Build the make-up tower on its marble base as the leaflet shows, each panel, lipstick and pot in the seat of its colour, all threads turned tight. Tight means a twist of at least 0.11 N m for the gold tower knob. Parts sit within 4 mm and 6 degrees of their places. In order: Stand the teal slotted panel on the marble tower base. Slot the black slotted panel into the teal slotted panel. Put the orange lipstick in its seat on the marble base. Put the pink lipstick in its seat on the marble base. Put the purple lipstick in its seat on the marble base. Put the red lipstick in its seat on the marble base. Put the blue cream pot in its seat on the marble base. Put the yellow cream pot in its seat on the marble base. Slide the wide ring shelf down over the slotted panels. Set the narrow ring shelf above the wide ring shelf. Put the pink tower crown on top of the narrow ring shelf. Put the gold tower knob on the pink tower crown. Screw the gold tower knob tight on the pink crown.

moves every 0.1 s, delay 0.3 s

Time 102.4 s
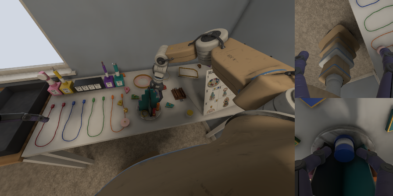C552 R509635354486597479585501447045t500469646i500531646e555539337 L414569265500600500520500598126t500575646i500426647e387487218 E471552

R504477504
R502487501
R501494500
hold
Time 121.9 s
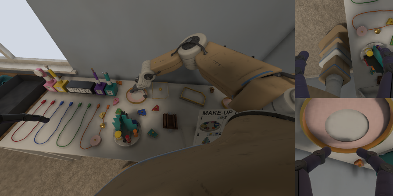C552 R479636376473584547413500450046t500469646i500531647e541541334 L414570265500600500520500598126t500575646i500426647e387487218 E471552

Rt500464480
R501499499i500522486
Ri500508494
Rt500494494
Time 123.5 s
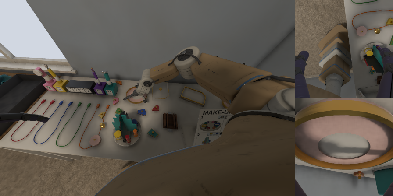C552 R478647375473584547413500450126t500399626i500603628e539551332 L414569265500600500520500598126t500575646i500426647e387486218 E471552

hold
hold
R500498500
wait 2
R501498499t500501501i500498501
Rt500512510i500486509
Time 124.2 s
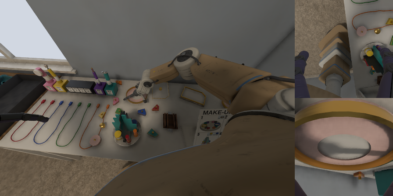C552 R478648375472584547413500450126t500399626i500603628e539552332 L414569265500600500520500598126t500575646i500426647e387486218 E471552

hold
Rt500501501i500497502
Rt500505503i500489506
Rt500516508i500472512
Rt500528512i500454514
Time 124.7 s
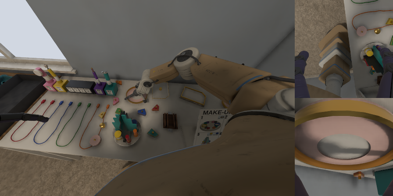C552 R478647375473584547413500450126t500407634i500593635e539552332 L414569265500600500520500598126t500575646i500426647e387486218 E471552

Ri500458513
Rt500528512i500457512
Rt500529512i500455512
Ri500454512
Ri500455512
R501493499t500525511i500462512
R501483498t500522510i500466511
R500470493499496499500t500520509i500470511
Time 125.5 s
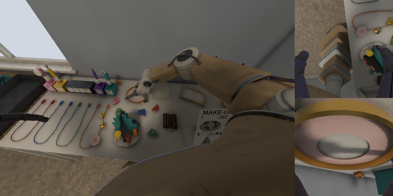C552 R478647375473584547413500450126t500409635i500588637e539551332 L414569265500600500520500598126t500575646i500426647e387486218 E471552

R499461485498489497500t500518509i500472511
R498455478497484495500i500473511
R497455473496480494500t500517508i500474510e507461504
R496454470495478495500t500516508i500475510
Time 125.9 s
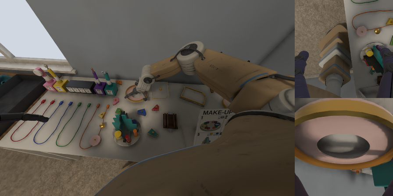C552 R478639373472584546416501446126t500409635i500589636e541547333 L414569265500600500520500598126t500575646i500426647e387486218 E471552

R497454469495477495500i500476510
R497454469496476496500
R496454469496476497500
R497454468497476498500
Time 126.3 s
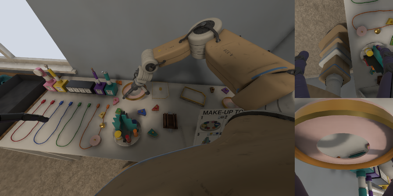C552 R476621362466588532434503425126t500409635i500589636e546532335 L414569265500600500520500598126t500575646i500426647e387486218 E471552

R496456467497476499500e508470494
R496460465497476500500
R495464461497475502500
R495472456498474503500
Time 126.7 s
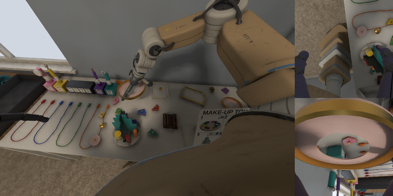C552 R474603349461591516463501407126t500409634i500589636e551518335 L414569265500600500520500598126t500575646i500426647e387487218 E471552

R494480452498474504500t500515508i500477510
R493487448498475505500
R493494447499476506500
R494500449499477506500e494504501
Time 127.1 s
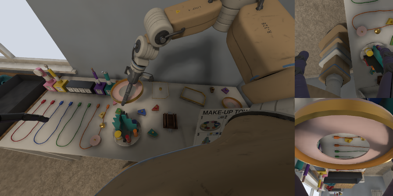C552 R472590332456590499499498400126t500409634i500589636e555510333 L414569265500600500520500598126t500575646i500426647e387487218 E471552

R494504451499479507500e491506501
R496512463499485506500e492511503
R498521479500491504500e492519505
R500525491
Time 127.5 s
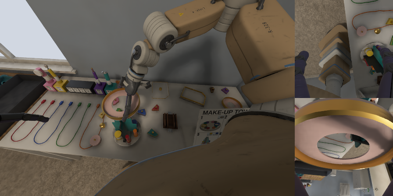C552 R469589310452586482532498405126t500408634i500589636e555510333 L414569265500600500520500598126t500575646i500426647e387487218 E471552

R501524497
R502516499
R502507499
hold
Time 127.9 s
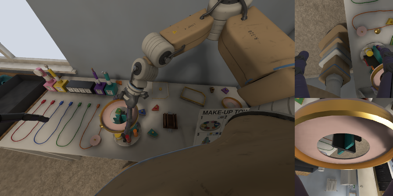C552 R468598302451584476543500410126t500408635i500589636e551516334 L414569265500600500520500598126t500575646i500426647e387487218 E471552

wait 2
R501500500
R502502499500500501500
R502503499
R502503499
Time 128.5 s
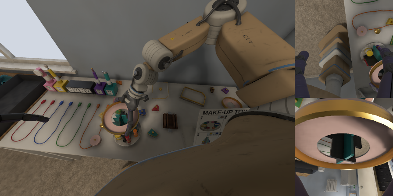C552 R468601302450584476543500410126t500408635i500589636e551519335 L414569265500600500520500598126t500575646i500426647e387487218 E471552

R501504499
R501504499
R500504499
R500504499
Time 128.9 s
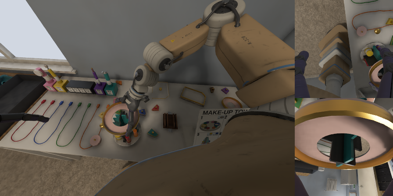C552 R468603302450583476543500410126t500408635i500589636e551521335 L414569265500600500520500598126t500575646i500426647e387487218 E471552

R501507499
R501510499
R501514499
R501517500500500500500
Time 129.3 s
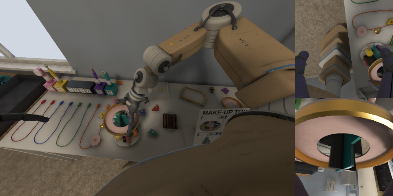C552 R468605302450583476543500410126t500408635i500589636e551522336 L414569265500600500520500598126t500575646i500426647e387487218 E471552

R501519500
R501518500
R501514499
R501508499
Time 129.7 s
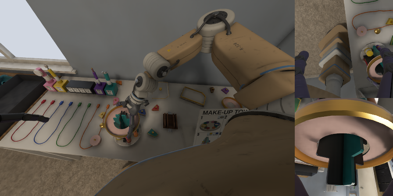C552 R468611302450583476543500410126t500408635i500589636e550527336 L414569265500600500520500598126t500575646i500426647e387487218 E471552

R501503499
hold
hold
Rt500507504i500488506
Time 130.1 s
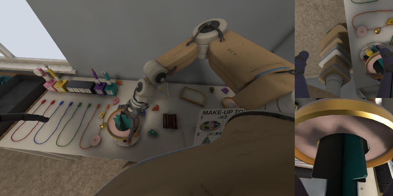C552 R468618302450583476543500410126t500409635i500589636e549532336 L414569265500600500520500598126t500575646i500426647e387487218 E471552

Rt500501500i500500501
Rt500498498i500502498
Rt500496497i500504498
Rt500491493i500510494
Rt500492493i500512493
Rt500495495i500507495
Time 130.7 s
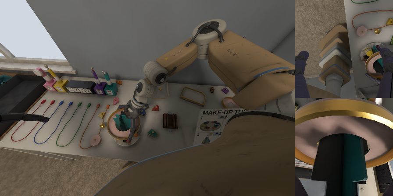C552 R469618302450583476543500410126t500407633i500592635e549532336 L414569265500600500520500598126t500575646i500426647e387487218 E471552

Rt500499499
R503495500e502495500
R506488502e507488501
R511478504
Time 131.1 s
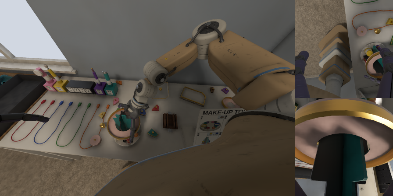C552 R469618302450583476543500410126t500399627i500603628e549532336 L414569265500600500520500598126t500575646i500426647e387487218 E471552

R515470506
R516470507i500502499
R514475506
R509483503
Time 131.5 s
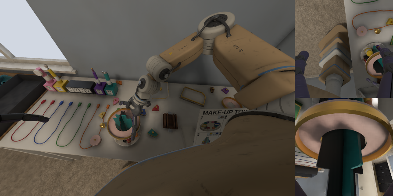C552 R471614303450583476543500410126t500399627i500601630e552528336 L414569265500600500520500598126t500575646i500426647e387487218 E471552

R504491501
hold
hold
hold
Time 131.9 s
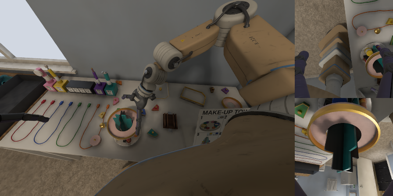C552 R476603306450583476543500410126t500399627i500603628e560521336 L414569265500600500520500598126t500575646i500426647e386487218 E471552

hold
R506496507499503498500t500506505i500493504
R511493516497507496500t500502501i500497502
R516490523496510494500t500509506i500486509
R519489526496512493500t500504504i500495502
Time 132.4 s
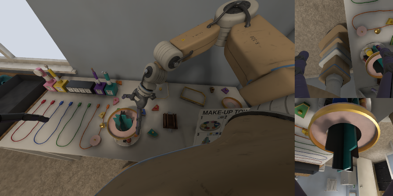C552 R477603306450583476543500410126t500399627i500603629e560521336 L414569265500600500520500598126t500575646i500426647e387487218 E471552

R522489527497513493500e517489496
R524492525497513493500t500502502i500498500e516488495
R528494522496513493500t500501501i500496503e518492495
R530496520496514493500t500511506i500479510
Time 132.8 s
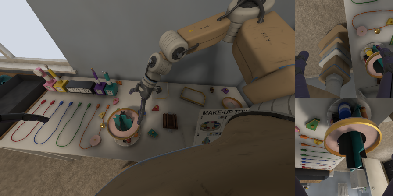C552 R483599316454586479528492404126t500406633i500592635e566518335 L414569265500600500520500598126t500575646i500426647e387487218 E471552

R532498516497514493500t500503503i500498502
R533501512497514493500t500508504i500489505
R534503508497513493500t500497499i500509496
R535504506498513493500
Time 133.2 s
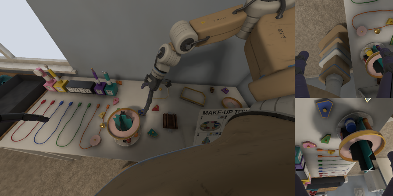C552 R495598326458589483508485401126t500412637i500582640e575515333 L414569265500600500520500598126t500575646i500426647e387487218 E471552

R535505505498513494500i500508496
R535506503498513494500
R535506503498513495500
R535505503499513495500
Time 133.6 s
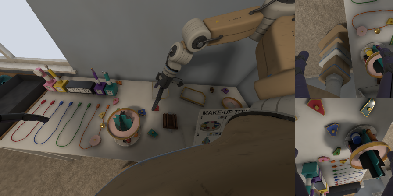C552 R510599330464592487487481403126t500411637i500587638e585516330 L414569265500600500520500598126t500575646i500426647e386487218 E471552

R535505504499513494500
R535506504499513494500
R535506504499513495500
R534505503499513495500
